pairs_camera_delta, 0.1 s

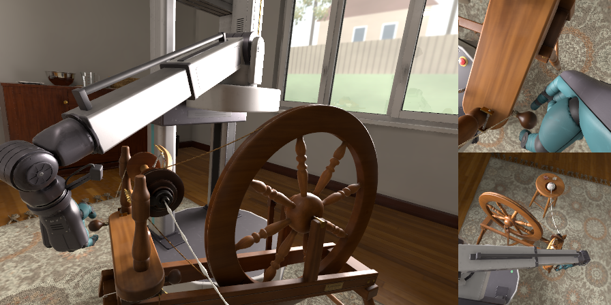R -307 169 570, -10 21 97, 15 97 -19, 16, tips 14 22 121, 16 72 123, 7 33 78, -9 30 71, -18 31 62. Camera 887, 7 -97 -23

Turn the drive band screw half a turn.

position x=+1 y=-2 z=-9 rotation rx=-0.2 ry=+0.6 rz=-0.6 grip=+4 thumb thumb_x=+1 thumb_y=-2 thumb_z=+0 index index_x=-1 index_y=+5 index_z=+0 middle middle_x=+0 middle_y=+1 middle_z=+3 ring ring_x=+0 ring_y=+1 ring_z=+3 little little_x=+0 little_y=+1 little_z=+4
